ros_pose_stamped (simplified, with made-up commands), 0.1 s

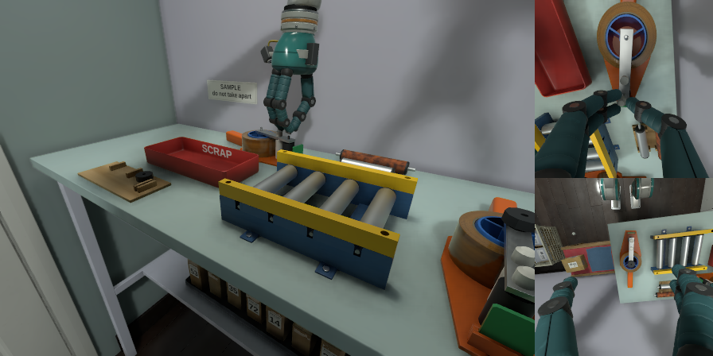R 408 -33 268, 0 0 -100, 0 100 0, 126, tips 0 -75 146, 12 74 147, -12 74 147. L 565 309 79, -5 3 -100, 97 -22 -6, 6, tips 0 11 144, 12 -11 145, -12 -12 146. Base. Camera 165 56 188, 72 55 -42, 61 -79 0
right_pose: {position: {x: 0.4078, y: -0.0330, z: 0.2681}, orientation: {x: 0.000, y: -1.000, z: 0.002, w: 0.002}}
right_gripper: {position: 0.1261}
right_thumb: {thumb_x: 0.0000, thumb_y: -0.0749, thumb_z: 0.1456}
right_index: {index_x: 0.0115, index_y: 0.0736, index_z: 0.1467}
right_middle: {middle_x: -0.0115, middle_y: 0.0736, middle_z: 0.1467}
left_pose: {position: {x: 0.5651, y: 0.3091, z: 0.0792}, orientation: {x: -0.781, y: -0.624, z: 0.012, w: 0.027}}
left_gripper: {position: 0.0056}
left_thumb: {thumb_x: 0.0000, thumb_y: 0.0113, thumb_z: 0.1445}
left_index: {index_x: 0.0115, index_y: -0.0111, index_z: 0.1455}
left_middle: {middle_x: -0.0115, middle_y: -0.0116, middle_z: 0.1457}
base: {forward: 0.0000, left: 0.0000, turn_left: 0.000}

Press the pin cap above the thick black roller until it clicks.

right_pose: {position: {x: 0.4077, y: -0.0331, z: 0.2681}, orientation: {x: 0.000, y: -1.000, z: 0.002, w: 0.002}}
left_pose: {position: {x: 0.5651, y: 0.3091, z: 0.0762}, orientation: {x: -0.781, y: -0.624, z: 0.010, w: 0.026}}
left_gripper: {position: 0.0046}
left_thumb: {thumb_x: 0.0000, thumb_y: 0.0109, thumb_z: 0.1443}
left_index: {index_x: 0.0115, index_y: -0.0116, index_z: 0.1450}
left_middle: {middle_x: -0.0115, middle_y: -0.0121, middle_z: 0.1459}
base: {forward: -0.0001, left: 0.0002, turn_left: 0.000}
